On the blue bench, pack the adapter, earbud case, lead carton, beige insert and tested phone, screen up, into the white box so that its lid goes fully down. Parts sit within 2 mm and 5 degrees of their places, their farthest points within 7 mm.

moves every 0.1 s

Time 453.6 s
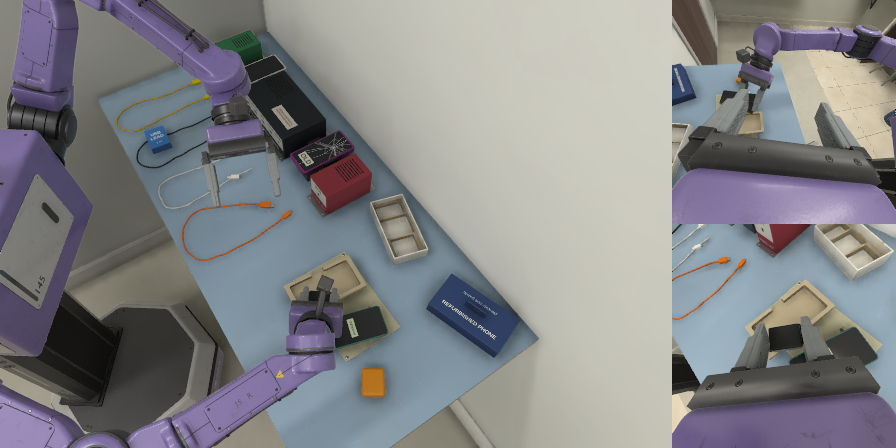C559 R496734350504565575600500495046e418696268 L466678369519550415403499478094e382624452

B568500500
B567500500
B564500500
B560500500
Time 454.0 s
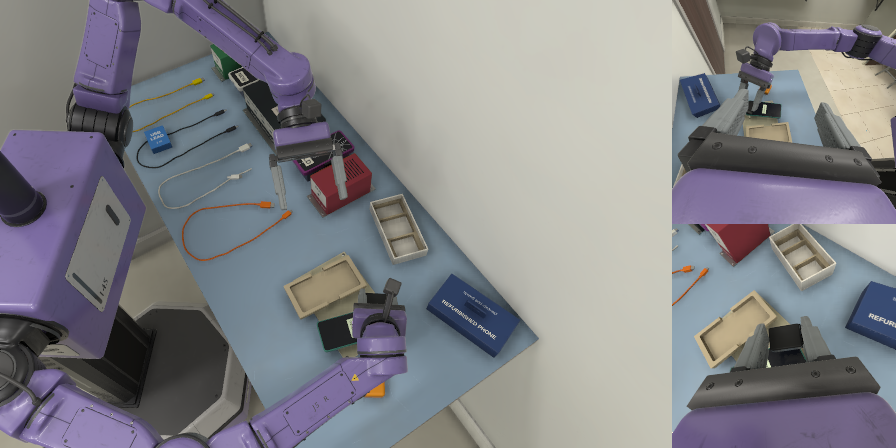C559 R525734349504565575600500495046e446696267 L494678368519550415403499478094e410624451

B553500500
R498498500 B544500500
B533500500
B522500499
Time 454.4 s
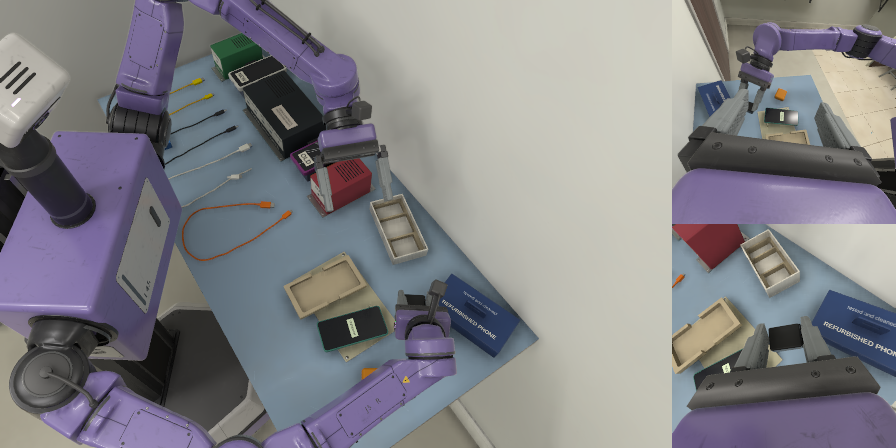C559 R542734349504566575600500495046e465696266 L512678367519550415403499478094e429624450

B510500500
B502500508
B499500523
R499499502 B499500541
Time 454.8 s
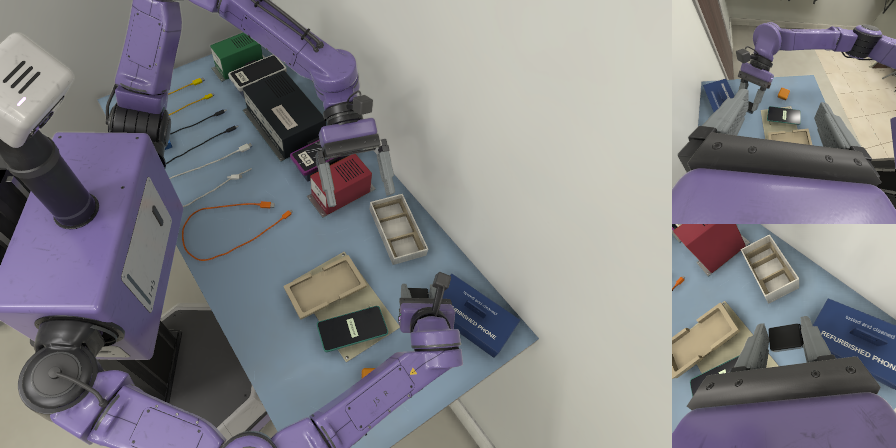C559 R542733354501565576600500499046e470696268 L511677371522550416403499474094e429624451

L501500503 B500500556
R501501503 B500500565
L500500503 B500500569
B500500567
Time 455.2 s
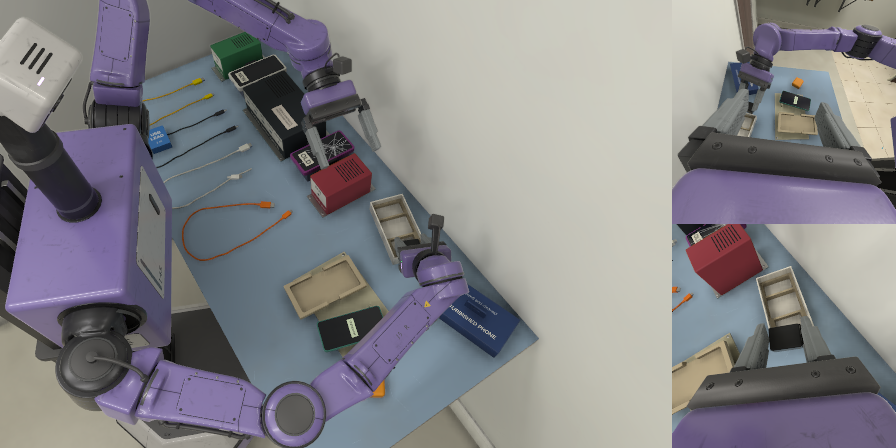C559 R540734385487566574598500518046e484696284 L507678396538550422410499456094e411624458

B500500560
B500500548
L501500498 B500500532
B500500514
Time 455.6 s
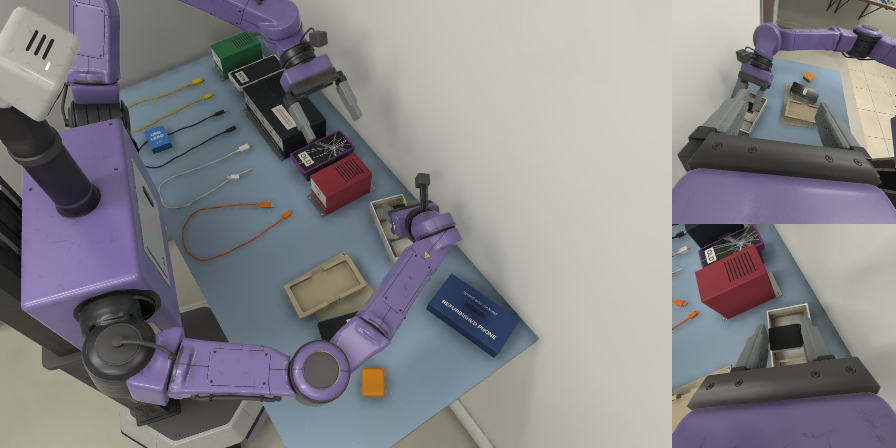C559 R535734404477566572595500530046e493696299 L500678411547550427416499445094e396624460

R501499497 L501500497
hold
hold
hold
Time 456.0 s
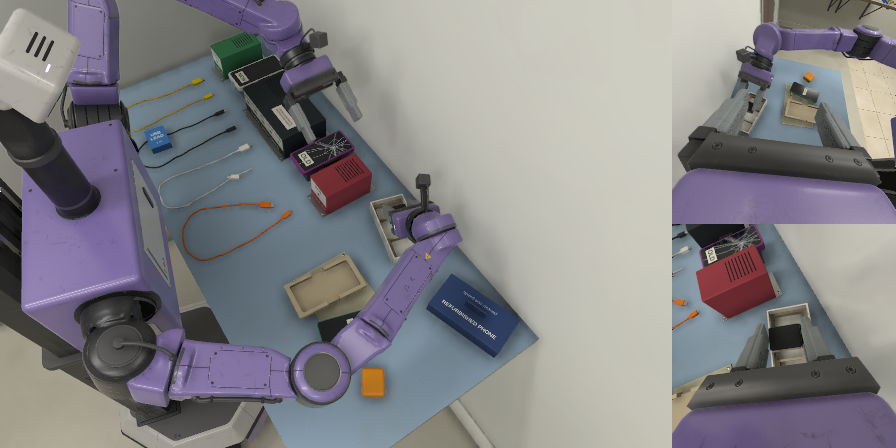C559 R535734403477565572595500530046e494696299 L501678410547550427416499445094e396624460

R499500501
hold
hold
hold
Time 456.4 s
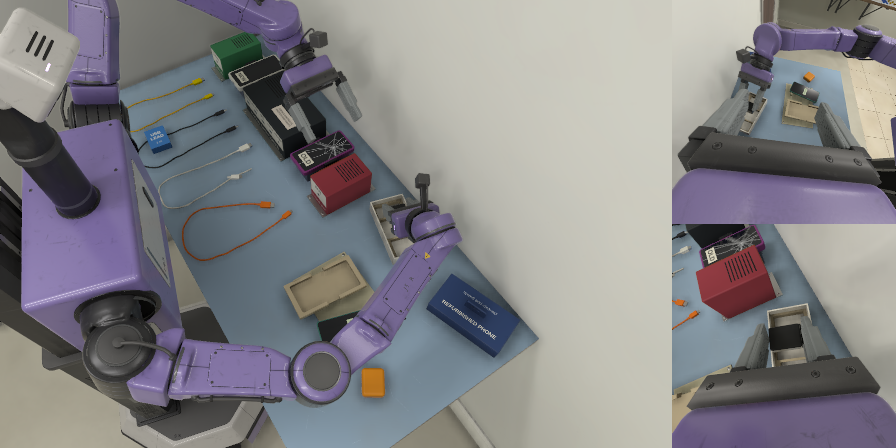C559 R535734403478565572595500530046e494696299 L501678410547550427416499445094e396624460

hold
hold
R499501503
R497504506
R495508512
